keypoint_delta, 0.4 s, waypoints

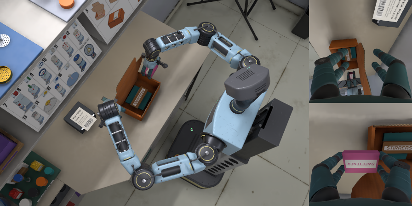R 46 1376 677, 0 100 0, -47 0 -88, 75, tips 18 -45 131, 19 47 131, -19 46 131, -19 -45 131. L -136 1275 420, -3 94 35, -87 -20 44, 57, tips 18 37 131, 19 -37 131, -19 -37 131, -19 37 131. Base. Camera 1491, 5 94 33, 100 -5 0

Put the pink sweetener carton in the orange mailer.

R446505383490501486507500511t500507500i500490500m500490500r500509500 L500501500498499500498500501t500500500i500500500m500499499r500500500 B500500500
